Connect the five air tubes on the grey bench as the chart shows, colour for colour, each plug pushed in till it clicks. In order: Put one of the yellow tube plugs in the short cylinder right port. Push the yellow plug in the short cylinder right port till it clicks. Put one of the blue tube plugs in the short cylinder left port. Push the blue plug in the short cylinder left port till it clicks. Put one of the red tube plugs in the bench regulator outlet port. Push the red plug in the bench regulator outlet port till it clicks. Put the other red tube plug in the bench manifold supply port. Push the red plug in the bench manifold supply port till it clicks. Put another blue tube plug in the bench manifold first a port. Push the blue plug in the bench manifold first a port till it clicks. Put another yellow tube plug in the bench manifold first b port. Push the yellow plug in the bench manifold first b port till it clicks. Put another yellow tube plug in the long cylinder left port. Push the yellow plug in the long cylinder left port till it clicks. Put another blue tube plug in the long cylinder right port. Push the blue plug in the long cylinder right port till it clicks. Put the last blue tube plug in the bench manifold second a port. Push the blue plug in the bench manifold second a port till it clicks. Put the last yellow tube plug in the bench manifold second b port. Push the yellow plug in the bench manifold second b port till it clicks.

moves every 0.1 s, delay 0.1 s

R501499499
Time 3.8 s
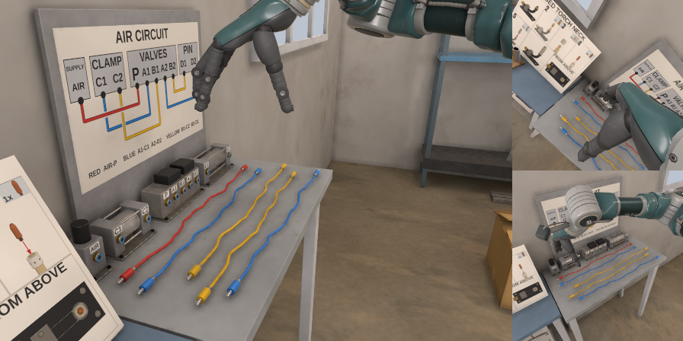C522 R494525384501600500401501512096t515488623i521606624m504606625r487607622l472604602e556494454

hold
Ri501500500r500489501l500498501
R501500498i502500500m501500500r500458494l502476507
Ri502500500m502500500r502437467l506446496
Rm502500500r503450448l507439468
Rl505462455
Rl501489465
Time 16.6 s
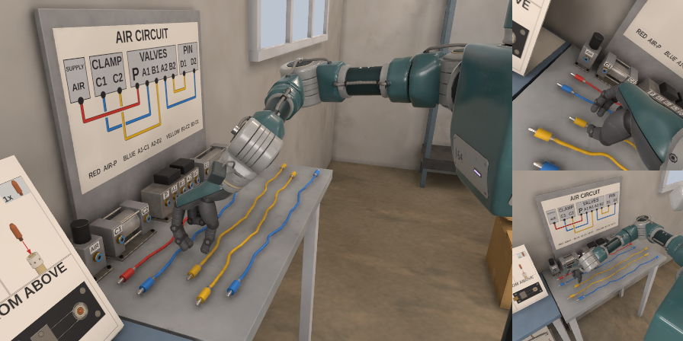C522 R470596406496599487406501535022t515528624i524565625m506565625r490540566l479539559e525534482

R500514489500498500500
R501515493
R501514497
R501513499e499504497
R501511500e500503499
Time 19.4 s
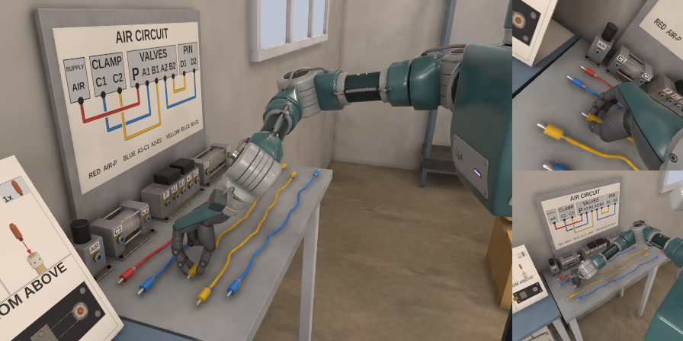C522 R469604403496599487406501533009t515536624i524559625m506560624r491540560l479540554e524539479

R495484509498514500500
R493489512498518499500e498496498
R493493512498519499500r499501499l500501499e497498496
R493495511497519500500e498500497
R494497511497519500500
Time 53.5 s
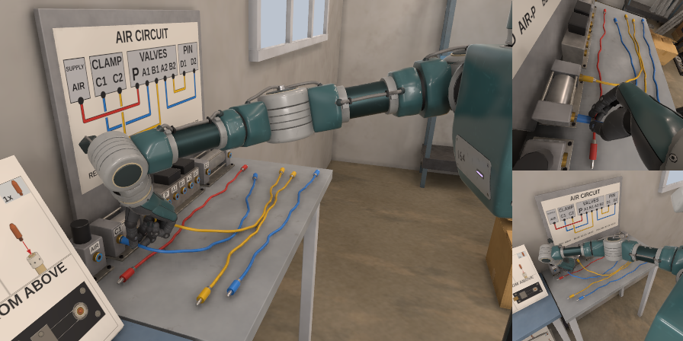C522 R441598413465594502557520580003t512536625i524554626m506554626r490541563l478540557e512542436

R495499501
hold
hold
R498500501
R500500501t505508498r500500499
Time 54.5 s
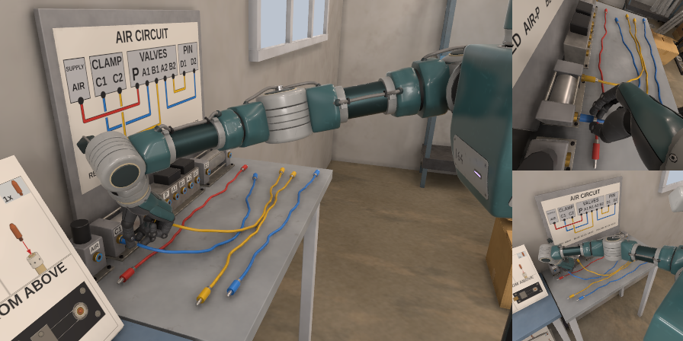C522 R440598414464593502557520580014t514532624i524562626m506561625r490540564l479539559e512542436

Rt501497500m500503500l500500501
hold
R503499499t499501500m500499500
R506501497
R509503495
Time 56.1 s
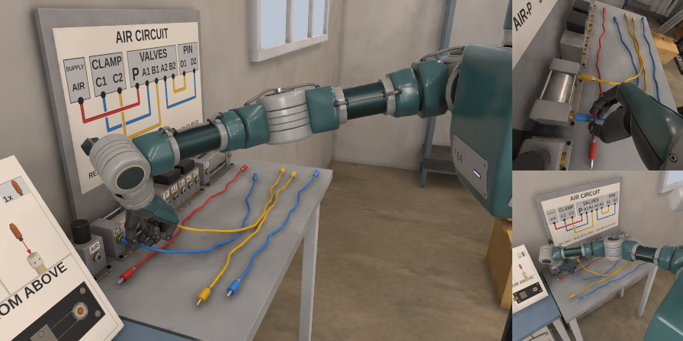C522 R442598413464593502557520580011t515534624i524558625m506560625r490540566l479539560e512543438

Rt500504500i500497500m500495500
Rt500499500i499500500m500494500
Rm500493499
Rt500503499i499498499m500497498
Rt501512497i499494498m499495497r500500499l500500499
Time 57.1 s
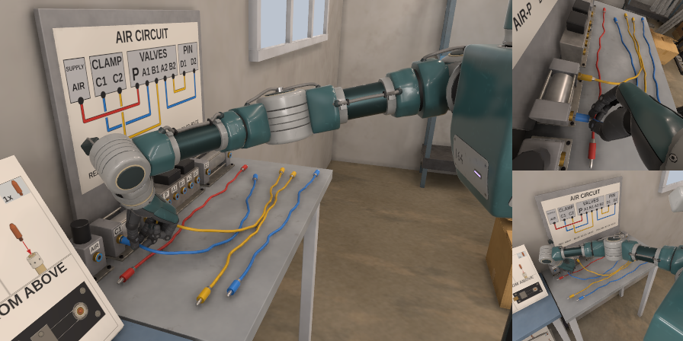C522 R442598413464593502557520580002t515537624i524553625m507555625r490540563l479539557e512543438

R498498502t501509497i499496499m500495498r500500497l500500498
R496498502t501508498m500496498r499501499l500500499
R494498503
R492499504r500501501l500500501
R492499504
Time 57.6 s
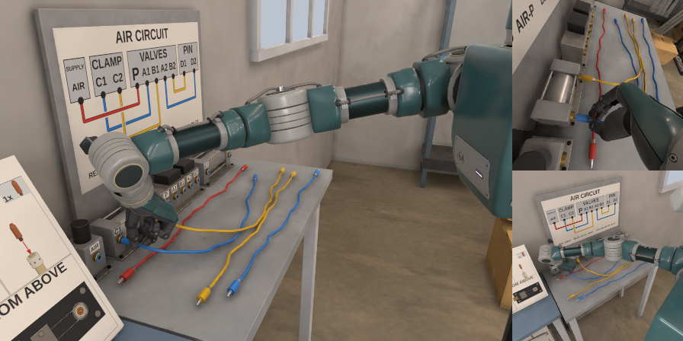C522 R442598413465594502557520580004t514536625i524554626m507556626r490541560l479540554e512542437

R494499502
hold
hold
hold
R499499502
R500499503r500500501l500500501
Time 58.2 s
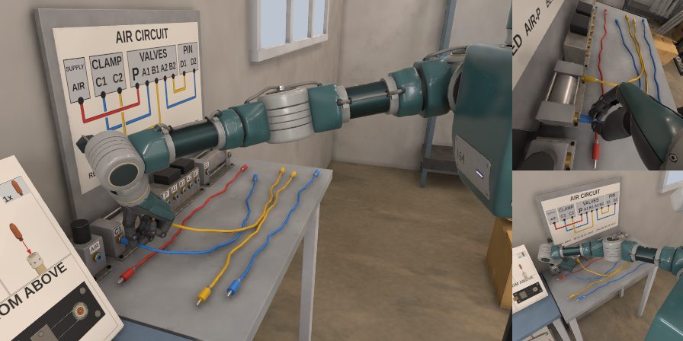C522 R440597413465594502557520580003t510537624i524555626m507556626r490541561l479540555e512541435

R498499504
R497499503
R496499503
hold
R496499503
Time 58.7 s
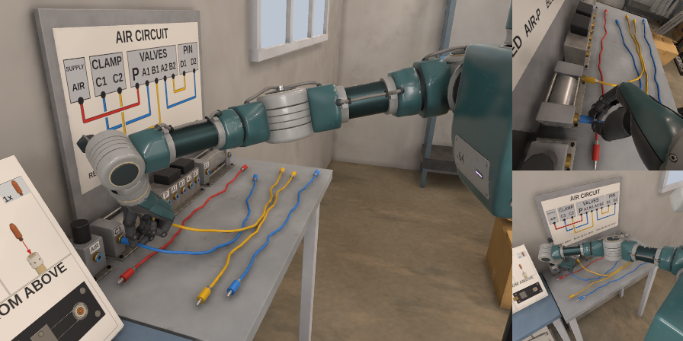C522 R440597414465594502557520580003t509537624i524554626m507556626r490541562l478540556e512542436

R496498503
hold
hold
hold
R498501502m499494498
R498502501
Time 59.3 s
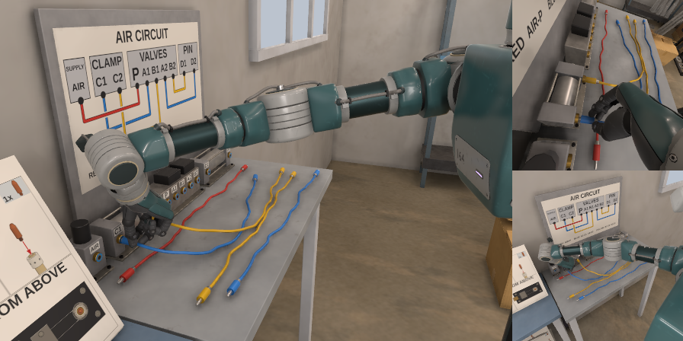C522 R440597414465594502557520580003t508537624i524554626m507556626r490541562l478540556e512541435

Rr500499501
hold
R497501502
R496501502
R495501503
R494501503
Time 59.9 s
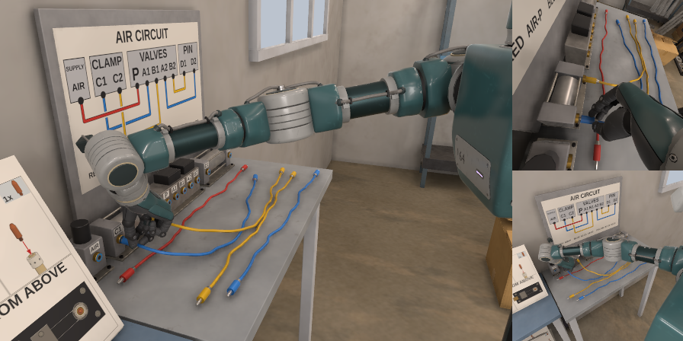C522 R440598414465594502557520580003t508537624i524554626m506556626r490540562l478540556e512541435

hold
R495500502t508509498m500493497
Rt509510498i498495498m500492497
Rt509511497i498494498r500501499
hold
Rt510513496i499493497m499490495l501500499
hold
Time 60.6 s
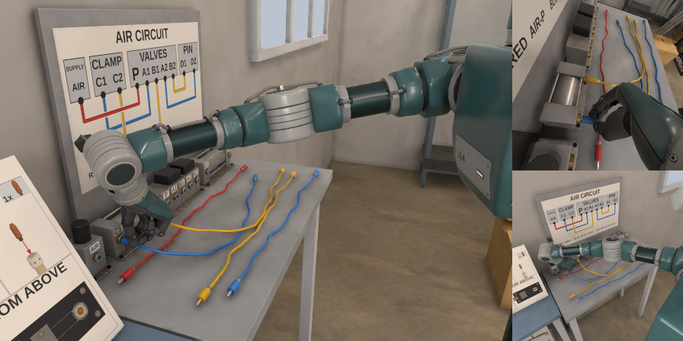C522 R439597414465594502557519580002t506538623i524553626m506557626r490541562l478540556e512541434

R496500502t510515495i498492497m499489495r499500499
R495499503t510509498i499496499m500492497
R494500503t510506499i499497499m500493497
R494500503r500500501l500500501
R495499503
R495498503
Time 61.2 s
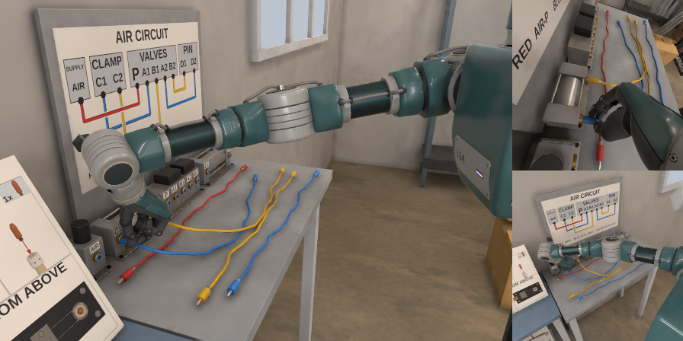C522 R438597415465594502557519580002t505538623i524553625m506557626r490541561l479540555e512541433

R496500504t510508499m500492497
R497501504t511509499i499496499
R497502503t511510498i499495498m500491496
R497503502t511511497
R496502501t512513497i498494498m499490496r500500499l500500499
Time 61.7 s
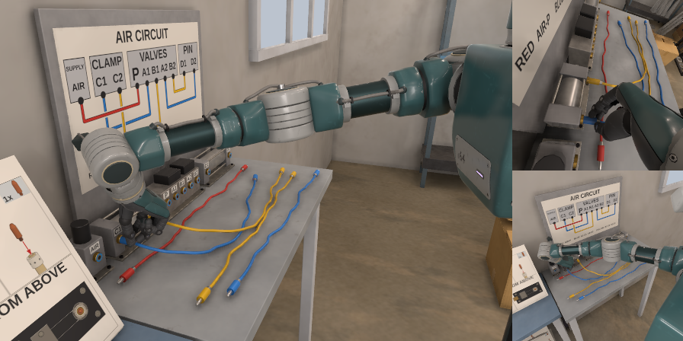C522 R438597415465594502557520580001t504539623i524552625m506557627r490541562l479540556e512541433

R496501500
R496501501t512515496i498493497m499488495
R497501502
Rt512517495i498492497m499487494r500500499
hold
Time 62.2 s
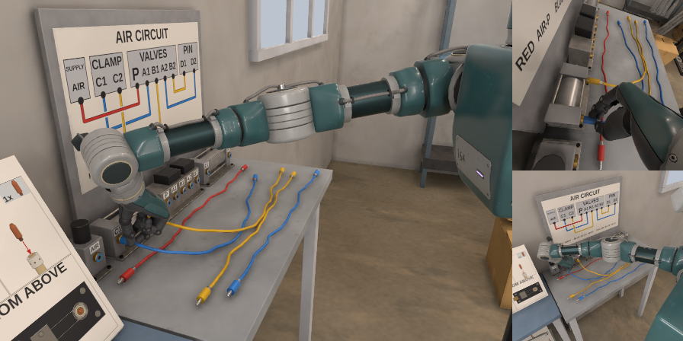C522 R438597415465594502557520580000t504540623i524552625m506558627r490541561l478540555e512541432

Rt512519493i498491496m499486493r500501499l501501499
hold
R498501502t512515496i498493497m500487495
R503502500t512509498i499496498m500490496
R508502498t511506500i499497500m500492497r500499501l500499501
R509502498
R508502497
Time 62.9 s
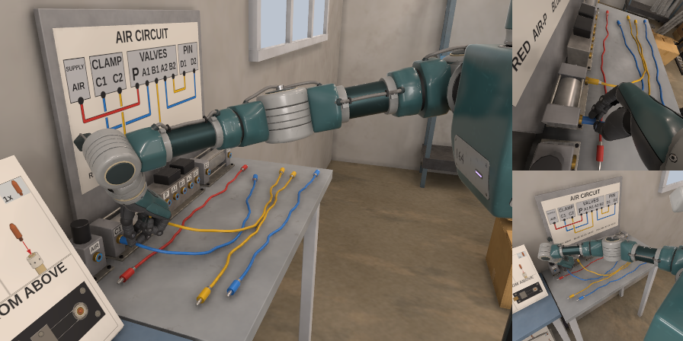C522 R439597415464593502557520580002t508537624i524551625m507556627r490541561l479540555e512542437

Rt506510497i499496498m499493497r500500502l500500501e500498501
Rt505510497
R501501499t504506498i500500499m499498498r500500502l501500502
Rt504498499i501509501m500506499r500500502l500500502
R501501499t504493500i501512501m500510500r500499503
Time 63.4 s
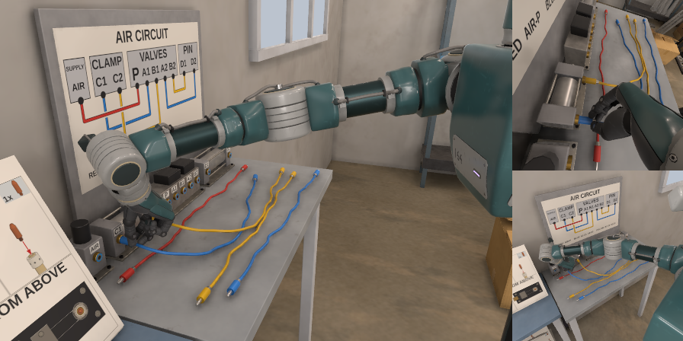C522 R440597415464593502557520580002t511536625i524552625m506554626r490541563l478540556e512541437

R502499500t504492500i501512500m500510500r500500502l500500502
R505491500499500500500t503492500i499506499m500506500r500500502
R509483498498499501500t502497500
R509484498498493501500t500499500l501499501
R506490499498486501500i500501500
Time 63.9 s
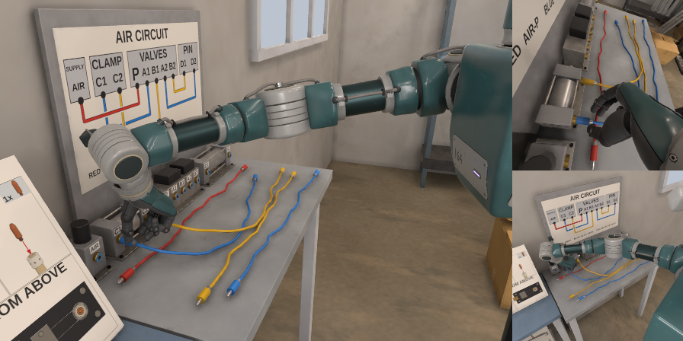C522 R442593414463593500555522580022t516528624i524565625m506565625r490540566l478540559e512540443

R504494498500483500500
R503496497501482500500
R503496496502482500500
R502497497503482500500
R501497496503482500500
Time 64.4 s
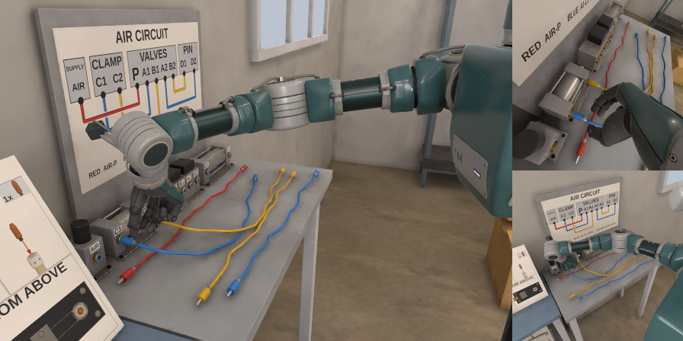C522 R443591413464593490530522593023t515528624i524565625m506565625r490540566l479539560e513539451

R501498496504482499500e501493508
R500499495504482499500
R500499495504482499500
R500500495504482499500
R500501495504482499500
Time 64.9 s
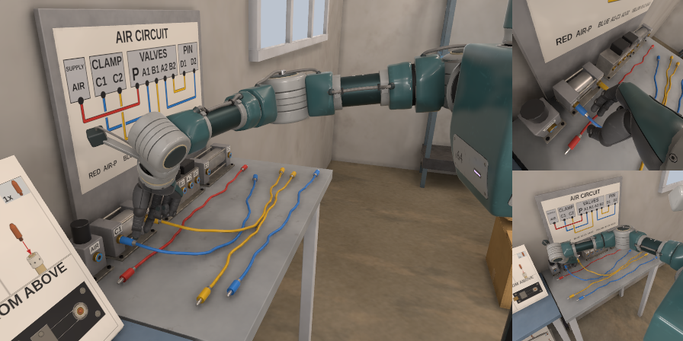C522 R444590411470594485497515599023t515528624i524565625m506565625r490540566l479539560e514537456

R499501496504482499500
R499501496504482499500
R499501496504482499500e502494508
R499501495504482499500
R499501496504482499500
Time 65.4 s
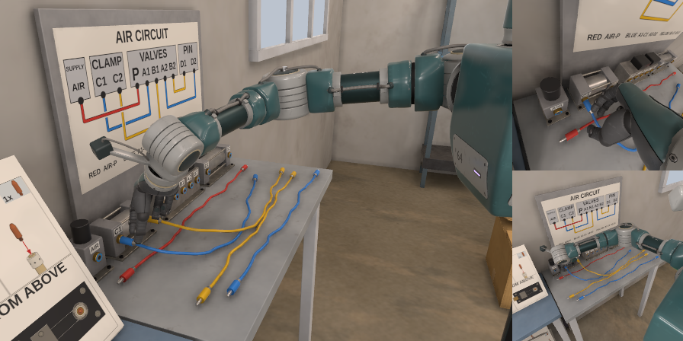C522 R443591409477596483464507593023t515528624i524565625m506565625r490540566l479539560e515535460

R499501496503482499500
R499501496503482499500
R499502496503482498500
R499502495503482498500
R499502495503481499500e502495507
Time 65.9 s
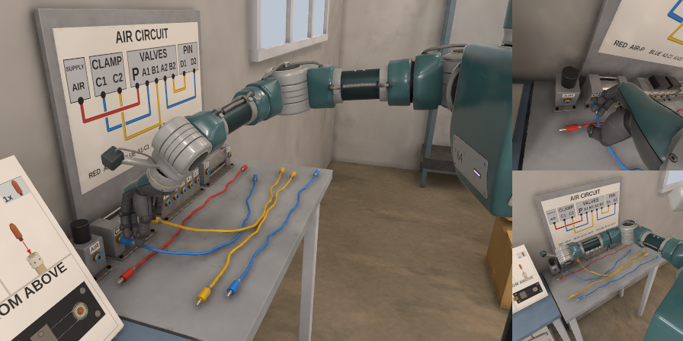C522 R442592407485597483435503576023t515528624i524565625m506565625r490540566l479539560e516534464

R499502496503481499500
R498502496503482499500
R498503495503482499500
R498503494503483499500
R498505492502487499500
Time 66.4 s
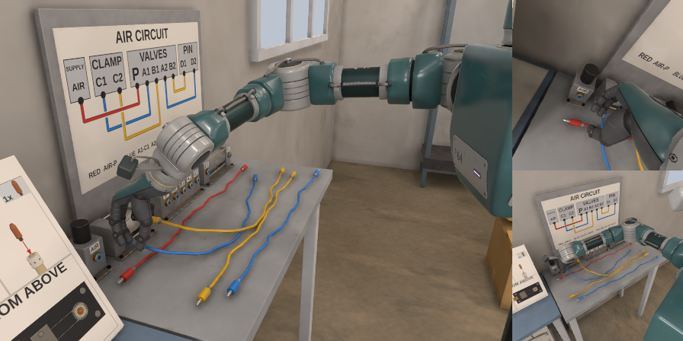C522 R441593405492599485413501549023t515528624i524565625m506565625r490540566l479539560e517532467

R497506491501491499500
R498504493501495500500
hold
hold
R502499500500500500500
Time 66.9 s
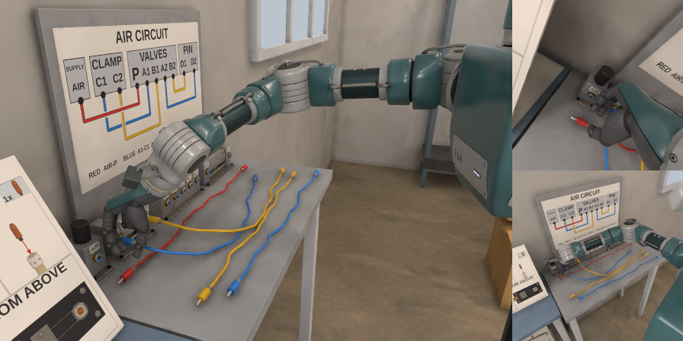C522 R440596402495599487407500536023t515528624i524565625m506565625r490540566l479539560e517533467

hold
R501500498
R499505495500499500500
R498510492500497501500
R499513492
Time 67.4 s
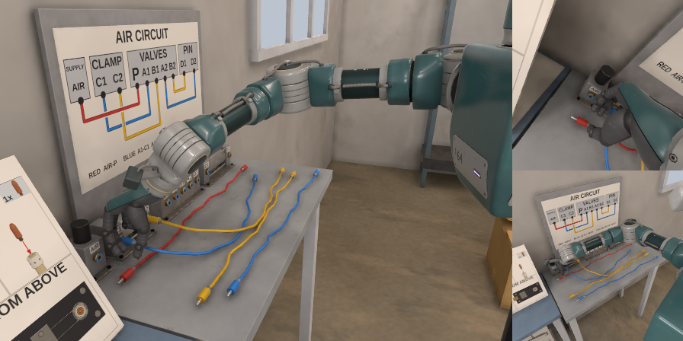C522 R440596402495599487406500535023t515528624i524565625m506565625r490540566l479539560e517534466

R500514495
R501514498e498505494
R501513499
R501509499
R501508499
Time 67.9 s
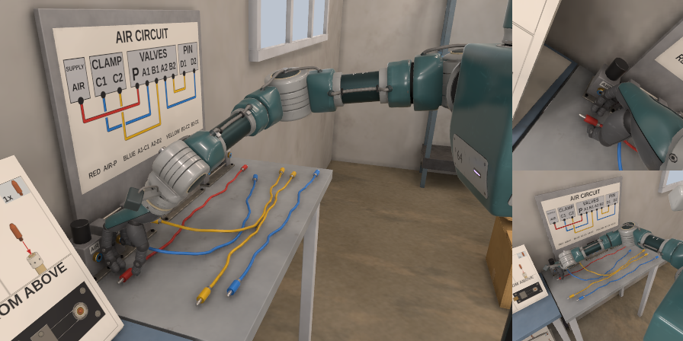C522 R439604400495599487406500533023t515528624i524565625m506565625r490540566l479539560e516537464

R501505499
R501504499
Rm500501501
Rt500501500
hold
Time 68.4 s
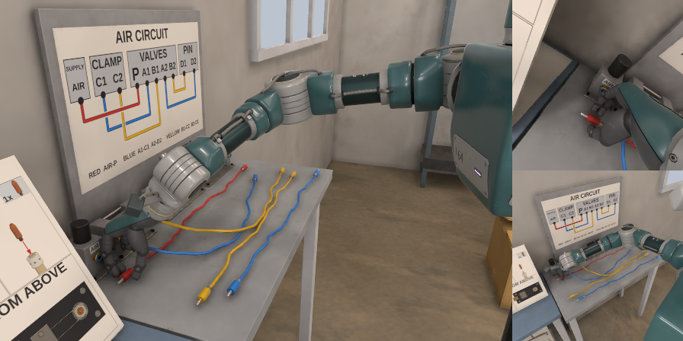C522 R439606400494599487406499533022t515528624i524565625m506564624r490540566l479539560e516538463

hold
R502502499m500502501
Rt500503500i500498500m500500501
R502501499t500505500i500496500m500497501
hold
Rt500504500i500496500m500496500
Rt500504500i500496500m500495500
Rt500504500i500496500
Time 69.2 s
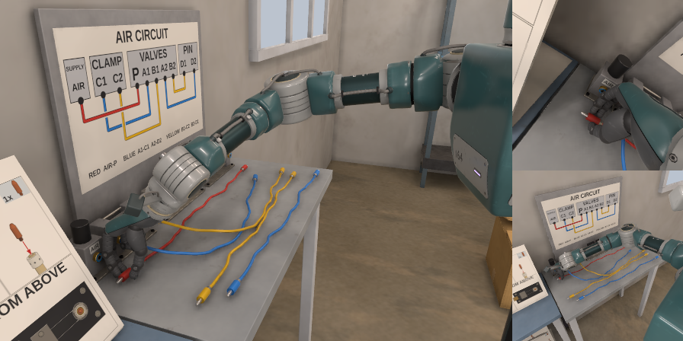C522 R439606400494599487406499533014t515533624i524561625m506562625r490540566l479539560e516538463

Rt500501500i499500500m500501500
Rt501509497i499497499m500498499r500500498l500500499
Rt502517494i499493497m499494497r500500497l500500497
Rt502521491i499490496m499491496
Rt502519492i498490496m499490496r500500497l501500497
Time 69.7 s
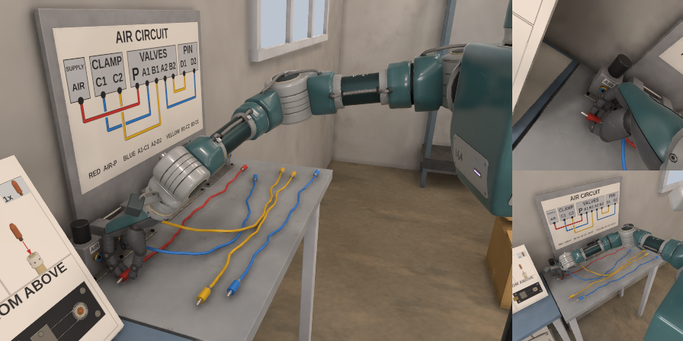C522 R439606400495599487406499533010t516536624i523560625m506560625r490540565l479539559e516538464

Rt502519492i498489496r500500497l501501497
R502500499t502519493
R503496498500502499500r500500497l500500498
R503491497499504499500l500500498
R502490496497510499500r500500497l500500498
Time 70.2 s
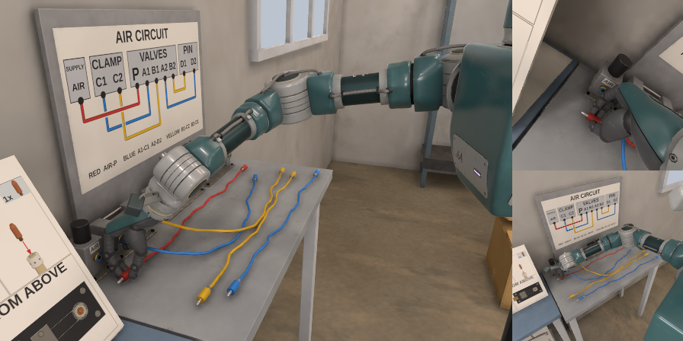C522 R439605400495599487406500534009t515536624i523559625m506559625r490540560l479540554e516538463

R502494498496516499500
R502497499495518499500
R501497500495518498500m500490496r499501499l500501499
R501497499495518498500e497500490
R501497498495519498500
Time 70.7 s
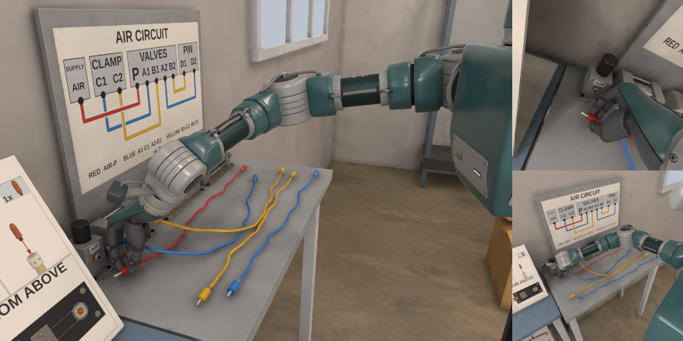C522 R440602399494598480419506558009t515536624i523559625m506559625r490540558l479540552e515539460

R501497499496519498500r500501499l500501499
R502498499495518498500
R502498500495518499500
R502498500495518499500r500502499
R501497499495518498500
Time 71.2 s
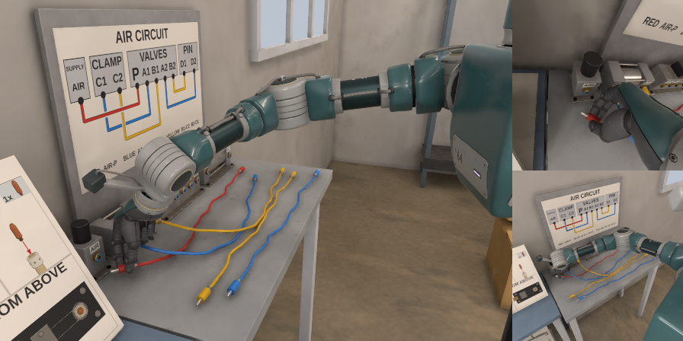C522 R440601399489596474443516581009t515536624i524559625m507559625r490542556l478541551e514540455

R501498499496518498500e497500487
R501498499496519498500
R501498499495519499500
R501498499495518498500
R501498499495518498500
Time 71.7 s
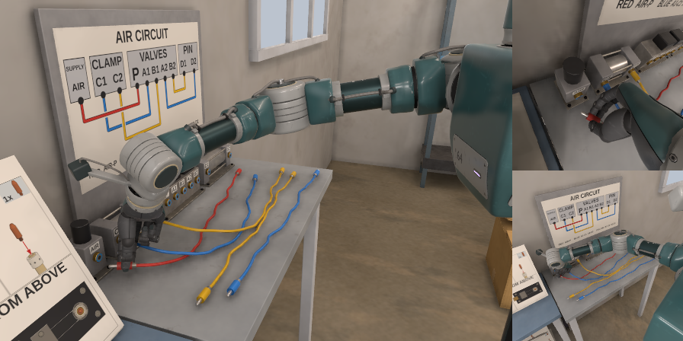C522 R440600399483594470475525593009t515536624i524559625m507559625r490543556l478541551e513541450

R501497499495518499500
R501498499495518499500
R500498499495518498500
R500498499495519498500
R500498498495518498500e499498488
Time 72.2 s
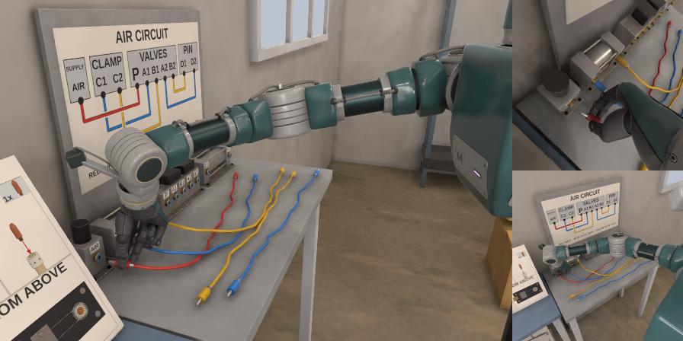C522 R439599399475591468511536593009t515536624i524559625m507560625r490543556l478541551e513543444

R499498499496517499500
R495496500497511499500
R492496500499505499500
R494497500500502500500
hold
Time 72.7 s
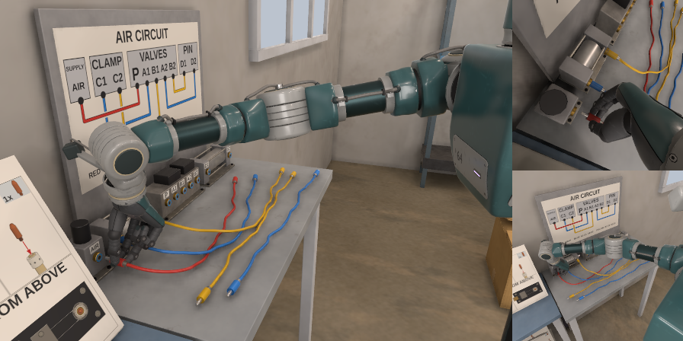C522 R436598399470590468531540586008t515536624i524559625m507560625r490543556l478541551e512541439

hold
R501499500i498491497m499489495
hold
hold
hold
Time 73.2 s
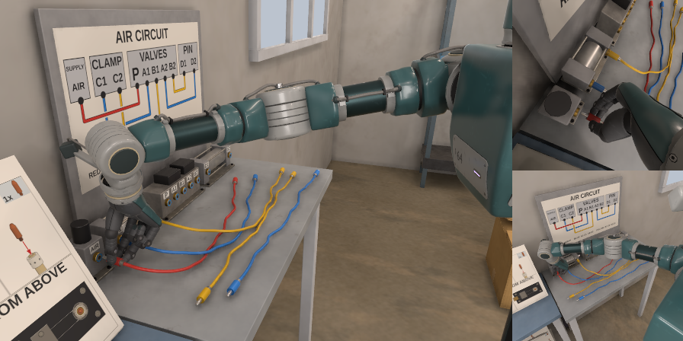C522 R436598399470590469531541586009t515536624i523559625m507559625r490543556l478541551e512541438

hold
hold
R499500499
R497500499499500499500
hold
R500499499
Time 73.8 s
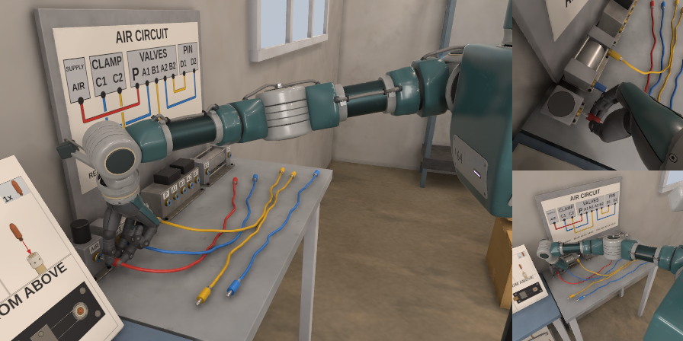C522 R434598399471590468532541586009t515536624i523559625m507559625r490543556l478541551e512540436

R500499500
R499499501
R499500500
R499500500
hold
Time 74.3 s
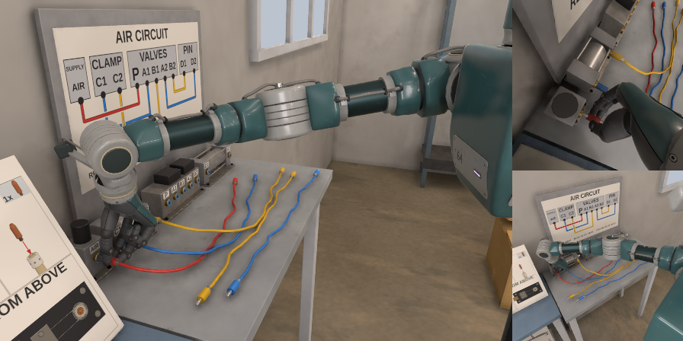C522 R434598399471590468532541586008t515536624i523559625m507559625r490543556l478541551e512540435

hold
hold
R499499500
R497498501
R497498501
R497499501t502515495i500493498m499491496
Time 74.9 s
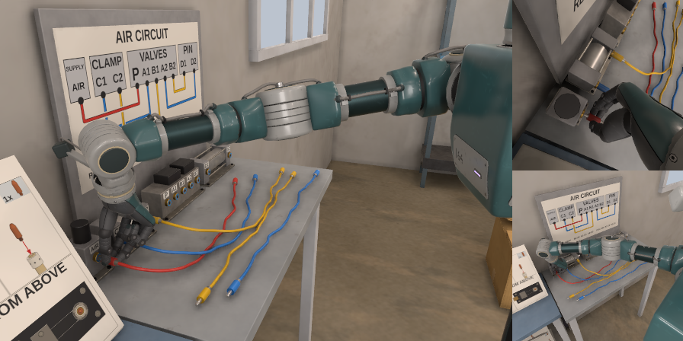C522 R433598400471590468532541586008t514536624i523559625m507559625r490543556l478541551e512540433

Rt501505499i500498500m500497499
Rt500499500i500501500m500501500
Rt500499500i499501500m500501500
Rt501498500i500502500m500502500
Rt501498500i500503500m500502500
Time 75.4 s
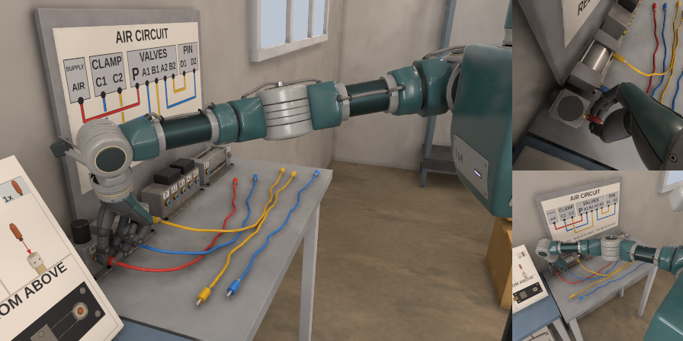C522 R432598400471590468532541586012t514534624i523560625m507561625r490543556l478541551e512539432

R502499499t501497500i500504500m500503500
Ri500502500
Rt500498500r500499502l500499501
Rt500498500r500498504l500499503
Ri501501500r500497505l501498504
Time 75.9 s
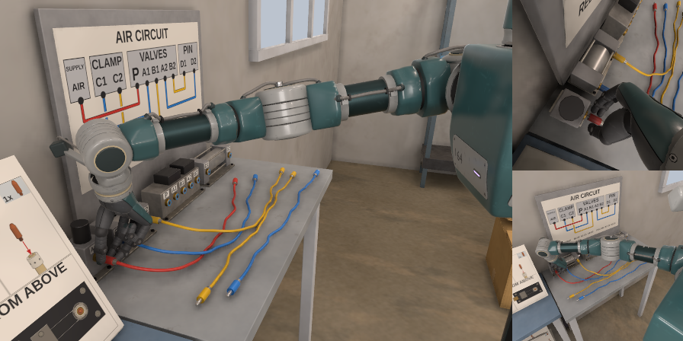C522 R431598400471590468532541586019t515530624i523564625m506564625r490543557l478541551e511539432

R506499498500503501500r500499506l501499505
R510500497499508502500l500499503
R511501497499510503500r500501503l500500502e500502510
R511501496498510503500r500500502l500500502e500501510
R509500496498510503500r500500502
